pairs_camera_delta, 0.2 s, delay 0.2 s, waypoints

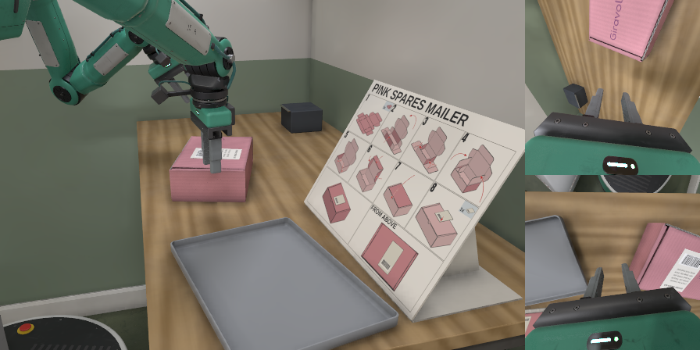R -100 -25 934, -1 90 44, -41 -40 82, 35. L -187 -218 1269, 50 68 53, -86 46 21, 35. Base. Camera 436, 0 -93 -36

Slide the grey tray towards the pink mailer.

R: position x=+16 y=+42 z=-40 rotation rx=-2.8 ry=-0.2 rz=-0.8 | L: position x=+0 y=+1 z=+0 rotation rx=-0.4 ry=+0.0 rz=-0.4 | base forward=+0 left=+0 turn_left=+0.0
